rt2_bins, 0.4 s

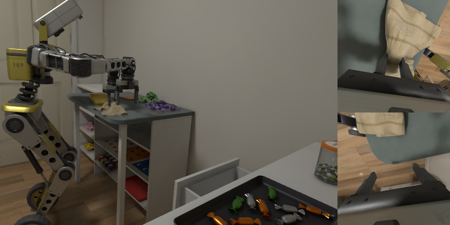R 473 -262 896, 0 0 -100, 93 37 0, 100. L 415 -60 843, 0 0 -100, -94 -34 0, 31. Base. Camera 287 -1490 1142, 32 92 -23, 95 -31 7

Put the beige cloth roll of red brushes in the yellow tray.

0 128 128 128 128 128 128 22 128 128 126 128 128 128 230 128 128 128
